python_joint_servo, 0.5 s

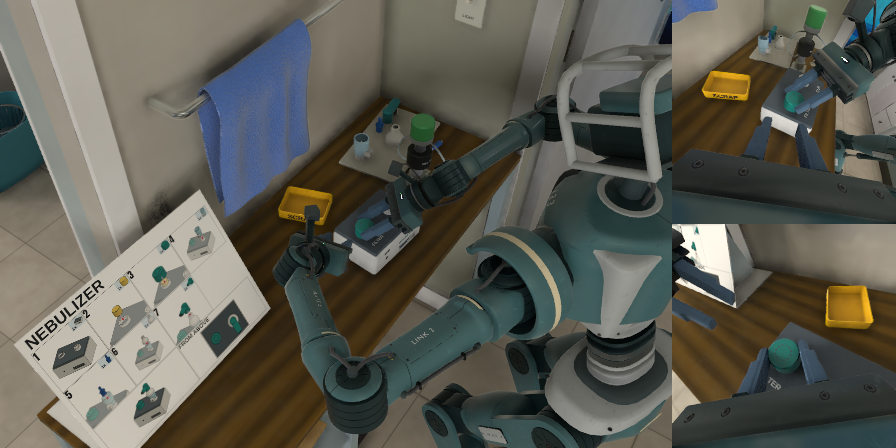R joints 77 5 -93 98 -141 47 50, 436 207 93, 40 69 -60, 86 -51 0, 39. L joints 75 96 -87 116 -40 43 -70, 406 304 134, 41 -74 -54, -87 -49 1, 34. Torso joints 328. Base. Camera -343 854 1196, 55 -40 -74, -58 -81 1
right.servo_j([1.346, 0.087, -1.617, 1.714, -2.456, 0.825, 0.868])
right.gripper.move(0.039)
left.servo_j([1.315, 1.676, -1.526, 2.018, -0.695, 0.750, -1.216])
left.gripper.move(0.034)
torso.move(0.328)
base.move(0.000, 0.000, 0.000)

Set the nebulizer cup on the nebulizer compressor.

right.servo_j([1.351, 0.082, -1.615, 1.714, -2.449, 0.840, 0.874])
right.gripper.move(0.051)
left.servo_j([1.313, 1.674, -1.530, 2.017, -0.687, 0.743, -1.230])
left.gripper.move(0.055)
